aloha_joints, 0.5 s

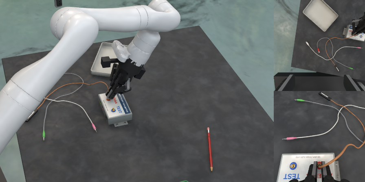R joints 14 57 9 47 -18 105 -20, 554 -167 912, -49 11 -86, 22 98 0, 8. L joints 32 27 -8 46 4 106 142, 458 39 1180, 0 0 -100, 0 -100 0, 85. Camera 37 -1129 1903, 40 63 -67, 86 -51 4
[0.560, 0.478, -0.147, 0.810, 0.070, 1.856, 2.470, 1.00, 0.250, 0.995, 0.153, 0.820, -0.312, 1.830, -0.356, 0.09]

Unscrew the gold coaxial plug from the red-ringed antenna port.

[0.560, 0.478, -0.147, 0.810, 0.070, 1.856, 2.470, 1.00, 0.194, 0.906, 0.183, 1.018, -0.448, 1.673, -0.565, 0.27]
